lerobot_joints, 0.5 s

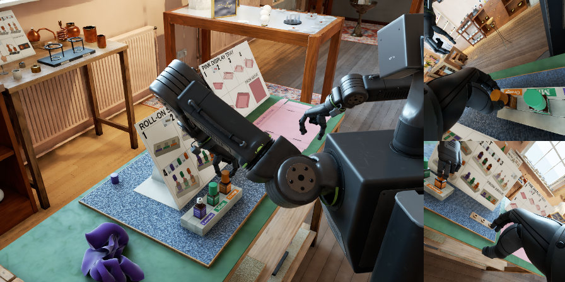R joints 104 32 -100 113 72 -56 50, 492 3 1071, 0 0 -100, 77 64 0, 41, tips 12 13 105, 20 66 106, 6 67 106, -8 34 55, -18 33 50. L joints -46 135 8 100 -4 47 65, 443 285 976, 0 0 -100, 7 100 0, 19, tips 13 -23 104, 19 -55 105, 5 -54 105, -9 -36 47, -18 -35 42. Torso joints 760. Base. Camera -500 443 1678, 85 -10 -52, -12 -99 0
{"right_j1.pos": 103.7, "right_j2.pos": 31.9, "right_j3.pos": -100.2, "right_j4.pos": 112.7, "right_j5.pos": 72.1, "right_j6.pos": -56.1, "right_j7.pos": 49.6, "right_grip.pos": 51, "right_thumb_x.pos": 12.3, "right_thumb_y.pos": 12.5, "right_thumb_z.pos": 104.8, "right_index_x.pos": 20.0, "right_index_y.pos": 66.1, "right_index_z.pos": 105.5, "right_middle_x.pos": 5.7, "right_middle_y.pos": 66.9, "right_middle_z.pos": 105.6, "right_ring_x.pos": -8.1, "right_ring_y.pos": 34.1, "right_ring_z.pos": 55.3, "right_little_x.pos": -17.9, "right_little_y.pos": 32.5, "right_little_z.pos": 50.0, "left_j1.pos": -45.9, "left_j2.pos": 135.4, "left_j3.pos": 7.6, "left_j4.pos": 100.0, "left_j5.pos": -4.1, "left_j6.pos": 47.2, "left_j7.pos": 65.2, "left_grip.pos": 23, "left_thumb_x.pos": 13.3, "left_thumb_y.pos": -22.9, "left_thumb_z.pos": 104.4, "left_index_x.pos": 19.4, "left_index_y.pos": -54.8, "left_index_z.pos": 104.7, "left_middle_x.pos": 4.6, "left_middle_y.pos": -54.0, "left_middle_z.pos": 105.0, "left_ring_x.pos": -8.9, "left_ring_y.pos": -35.6, "left_ring_z.pos": 46.6, "left_little_x.pos": -18.3, "left_little_y.pos": -34.9, "left_little_z.pos": 42.4, "t1.pos": 759.9, "forward.pos": 0.0, "left.pos": 0.0, "turn_left.pos": 0.0}

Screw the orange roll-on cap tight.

{"right_j1.pos": 103.8, "right_j2.pos": 32.0, "right_j3.pos": -100.2, "right_j4.pos": 112.8, "right_j5.pos": 72.1, "right_j6.pos": -56.1, "right_j7.pos": 49.6, "right_grip.pos": 52, "right_thumb_x.pos": 12.5, "right_thumb_y.pos": 12.5, "right_thumb_z.pos": 104.8, "right_index_x.pos": 20.0, "right_index_y.pos": 66.3, "right_index_z.pos": 105.5, "right_middle_x.pos": 5.6, "right_middle_y.pos": 66.9, "right_middle_z.pos": 105.5, "right_ring_x.pos": -8.2, "right_ring_y.pos": 34.1, "right_ring_z.pos": 54.9, "right_little_x.pos": -17.7, "right_little_y.pos": 32.5, "right_little_z.pos": 50.0, "left_j1.pos": -39.1, "left_j2.pos": 133.2, "left_j3.pos": 1.4, "left_j4.pos": 108.8, "left_j5.pos": 1.4, "left_j6.pos": 30.9, "left_j7.pos": 76.3, "left_grip.pos": 39, "left_thumb_x.pos": 12.6, "left_thumb_y.pos": -14.6, "left_thumb_z.pos": 104.5, "left_index_x.pos": 19.5, "left_index_y.pos": -63.3, "left_index_z.pos": 104.8, "left_middle_x.pos": 4.6, "left_middle_y.pos": -63.6, "left_middle_z.pos": 105.1, "left_ring_x.pos": -8.9, "left_ring_y.pos": -35.5, "left_ring_z.pos": 47.6, "left_little_x.pos": -17.7, "left_little_y.pos": -34.2, "left_little_z.pos": 43.0, "t1.pos": 759.9, "forward.pos": 0.0, "left.pos": 0.0, "turn_left.pos": 0.0}
